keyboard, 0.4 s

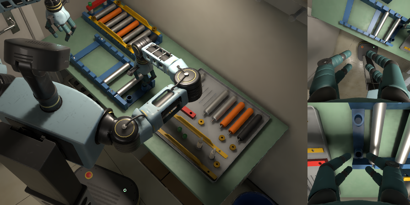R -41 1164 855, 0 100 2, -71 -1 70, 33, tips 19 -25 131, 19 24 131, -19 24 131, -19 -24 131. L -360 912 892, 0 100 0, 93 0 -38, 32, tips 19 24 131, 19 -24 130, -19 -24 130, -19 24 131. Base. Camera 1264, 0 85 53, 100 0 0

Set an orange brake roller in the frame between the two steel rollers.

R> d128 s52
